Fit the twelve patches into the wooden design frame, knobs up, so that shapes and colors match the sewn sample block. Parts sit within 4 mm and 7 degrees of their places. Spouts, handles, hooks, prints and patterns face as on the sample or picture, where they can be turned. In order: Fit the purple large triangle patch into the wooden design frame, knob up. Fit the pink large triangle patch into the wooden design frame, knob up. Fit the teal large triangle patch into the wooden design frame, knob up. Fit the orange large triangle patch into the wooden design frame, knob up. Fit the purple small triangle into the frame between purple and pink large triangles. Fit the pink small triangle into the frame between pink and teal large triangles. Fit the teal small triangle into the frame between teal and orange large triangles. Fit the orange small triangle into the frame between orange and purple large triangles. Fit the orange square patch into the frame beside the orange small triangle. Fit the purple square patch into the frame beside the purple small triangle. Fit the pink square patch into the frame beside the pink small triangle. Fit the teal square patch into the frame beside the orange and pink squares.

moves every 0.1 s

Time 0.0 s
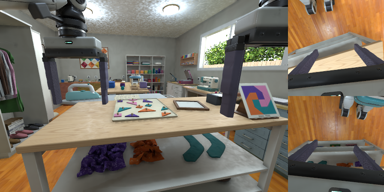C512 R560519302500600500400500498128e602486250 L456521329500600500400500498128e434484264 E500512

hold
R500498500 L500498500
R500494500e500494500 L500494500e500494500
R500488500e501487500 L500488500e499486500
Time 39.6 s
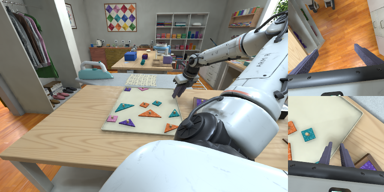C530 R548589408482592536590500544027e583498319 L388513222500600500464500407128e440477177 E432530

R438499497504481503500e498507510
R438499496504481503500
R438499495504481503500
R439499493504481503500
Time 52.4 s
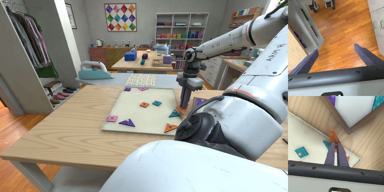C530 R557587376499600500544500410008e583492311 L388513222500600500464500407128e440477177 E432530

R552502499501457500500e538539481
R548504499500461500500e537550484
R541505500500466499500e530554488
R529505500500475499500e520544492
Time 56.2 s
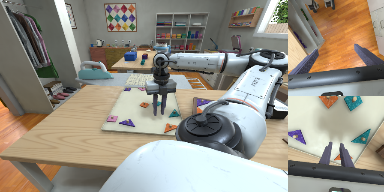C530 R517590364501600500598499521026e584522333 L388513222500600500464500407128e440477177 E432530

R440503490500485501500
R440503491500486501500
R446504492500487501500
R454506493500488501500
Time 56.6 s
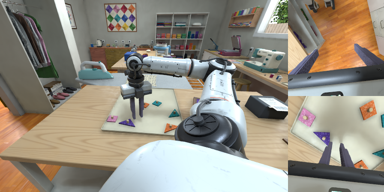C530 R491591359500600500591500542026e565532350 L388514222500600500464500407128e441477177 E432530

R468506495500492501500
R481504497500495501500
R492502499
R498501500
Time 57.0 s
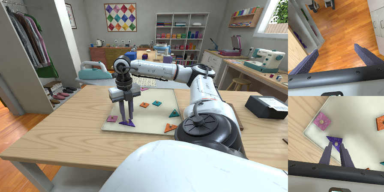C530 R481593358500600500587500550026e555537354 L388514222500600500464500407128e440477177 E432530

R500500500500500500500
hold
hold
R500508501
R500515501500500500481
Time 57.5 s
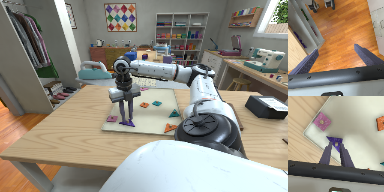C530 R481594358500600500587500550026e555537354 L388514222500600500464500407128e440477177 E432530

R500512501
R500505500
hold
hold
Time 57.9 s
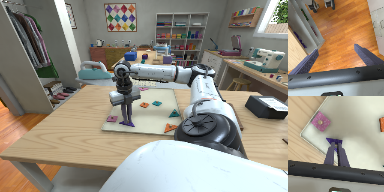C530 R481598358500600500587500550010e556537354 L388514222500600500464500407128e440477177 E432530

hold
R500500500500500500497
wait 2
R500491500
R501482500
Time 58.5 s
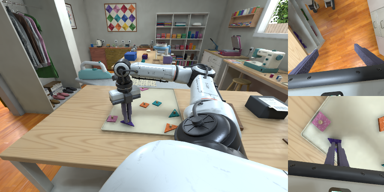C530 R481595358500600500587500550008e556537354 L388514222500600500464500407128e440477177 E432530

R508479503
R518481506500501500500
R530486509
R541491512e536481480
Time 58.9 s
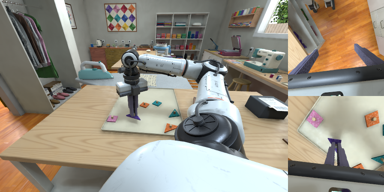C530 R491588361500600500587500549008e562533351 L388514222500600500464500407128e440477177 E432530

R550496515500501500500e541481473
R554499516e541480468
R555500517500501499500
R555500517500502499500
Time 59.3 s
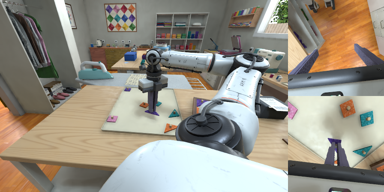C530 R515587369500600500588500548008e580524337 L388514222500600500464500407128e440477177 E432530

R555500517
R556499517500501500500e524496470
R556499517e520499473
R555500517500501499500e515500478
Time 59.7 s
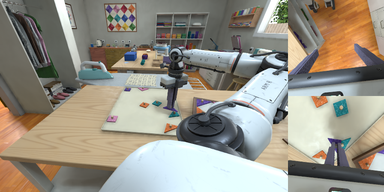C530 R540587377499600500589501546008e592521324 L388514222500600500464500407128e440477177 E432530

R555500517501501499500
R555500517501501499500
R556500517500502499500
R556500518
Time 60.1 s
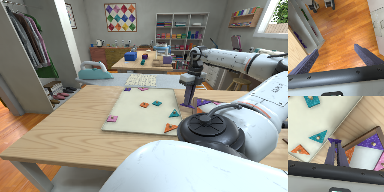C530 R565587385500600499590501544008e596521317 L388514222500600500464500407128e440477177 E432530

R555500518e503505496
R555500517501501500500e502506499
R556501517e499505505
R555502517500501499500e495505510
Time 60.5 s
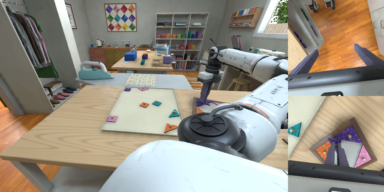C530 R590587392499600500590501543008e596524317 L388514222500600500464500407128e440477177 E432530

R548504516
R541505514501501499500
R531505510
R520504507
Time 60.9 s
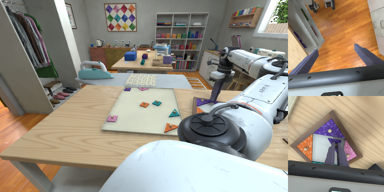C530 R606589397499600500591501542008e593526323 L388513222500600500464500407128e440477178 E432530

R509502504500500498500
hold
hold
hold
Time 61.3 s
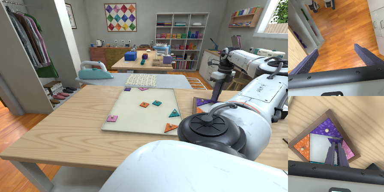C530 R608589398500600500591500542008e592526325 L388513222500600500464500407128e440477178 E432530

R501506501500501500500
R501512501500502500500
R500513501
R500511500
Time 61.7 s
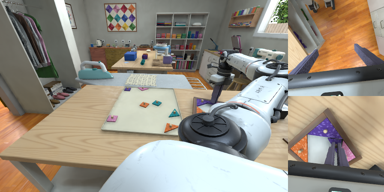C530 R608594398500600500592500540008e592528325 L388513222500600500464500407128e440477178 E432530

R500507501
R501503502
R500502502
R500502501500500500518
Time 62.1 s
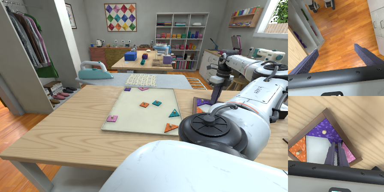C530 R608596399500600500592500540008e592529326 L388513222500600500464500407128e440477178 E432530

R500501500
hold
hold
hold
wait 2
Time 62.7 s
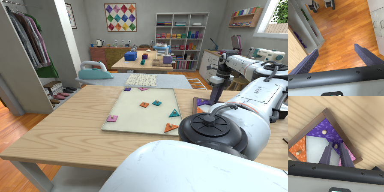C530 R608596399500600500592500540026e592529326 L388513222500600500464500407128e440477178 E432530

hold
R500491500
R498482501
R492485504502501501500
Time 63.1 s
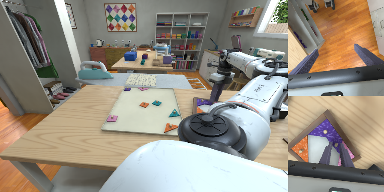C530 R607591399500600501592500540026e592527326 L388513222500600500464500407128e440477178 E432530

R483492509503503502500
R472495515504505502500e499500502
R460495521506506502500e499502503
R452497525507507502500
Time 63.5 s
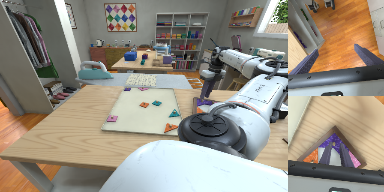C530 R593589407497600508595500532026e591527326 L388513222500600500464500407128e440477177 E432530

R448498527508508502500
R447499529509508503500
R447499529509508503500e491503513
R447499528509509502500e489504515
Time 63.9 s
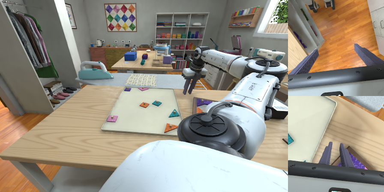C530 R569588419496598522598500520026e588527330 L388514222500600500464500407128e440477177 E432530

R446499528509509502500
R447499528509508502500
R447499529509508501500
R447499529509509501500e476507522
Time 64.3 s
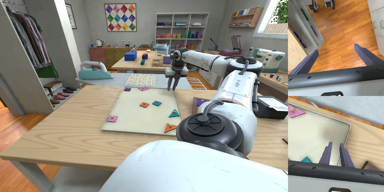C530 R545588432498594535600500507026e580527339 L388514222500600500464500407128e440477177 E432530

R447500528509509501500e473511523
R448499528509508500500e468512524
R448499528509508500500e463515524
R447501528510509500500
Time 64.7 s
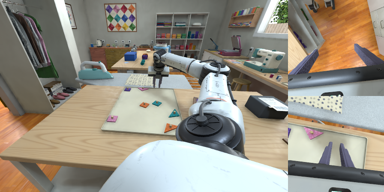C530 R521588444503588547600500494026e565533350 L388513222500600500464500407128e440477177 E432530

R449503528510509499500
R453504526508507499500
R460506521507506499500
R471506516506505499500
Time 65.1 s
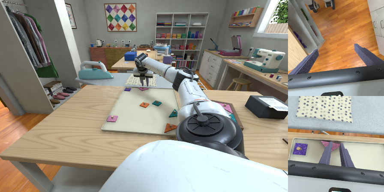C530 R501590454509583556599500483026e543542357 L388513222500600500464500407128e441477177 E432530

R482505511504503499500
R492503505
R498501501
R501500500501500500500
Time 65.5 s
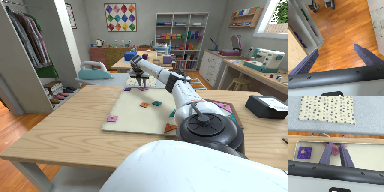C530 R498591456511581557598500481026e536545358 L388513222500600500464500407128e440477177 E432530

hold
hold
R501508501
R502515502500500500481
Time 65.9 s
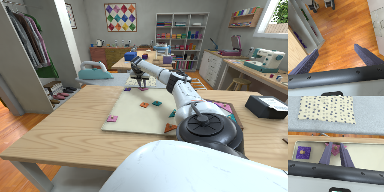C530 R498594456511581558598500481026e537545358 L388513222500600500464500407128e440477177 E432530

R502512502
hold
R500500500
hold
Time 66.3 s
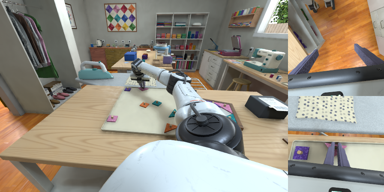C530 R499596456511581558598500481010e537546358 L388513222500600500464500407128e440477177 E432530

hold
hold
R500500500500500500497
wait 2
R500491500
R501480499
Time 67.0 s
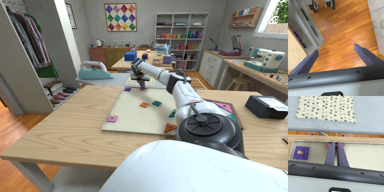C530 R499594456511581558598500481008e537545358 L388513222500600500464500407128e440477177 E432530

R505473497500497500500
R512471496500493500500
R524475491500490500500
R534481487500488500500
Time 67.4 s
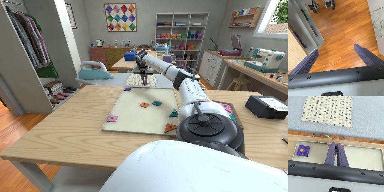C530 R504582454506581559600500490008e547541356 L388514222500600500464500407128e441477177 E432530

R540488484500488500500
R541494482499487500500e552479477
R542498481499487500500e548480472
R543500481499487500500e544483469
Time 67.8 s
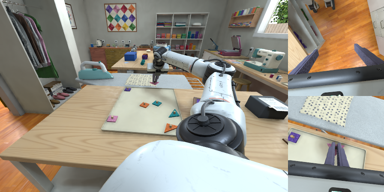C530 R523579447494581559600500510008e570531346 L388513222500600500464500407128e440477177 E432530

R543501480499487500500e538489470
R542502480500487501500e535495469
R543503479500487500500e531499469
R543503478499487500500e527505470
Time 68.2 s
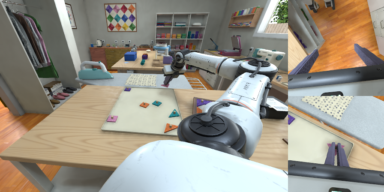C530 R542580438483580557596500529008e587528332 L388513222500600500464500407128e440477177 E432530

R542503478499486500500e524512471
R543504477500486500500
R544505476500486500500
R544505474499486499500
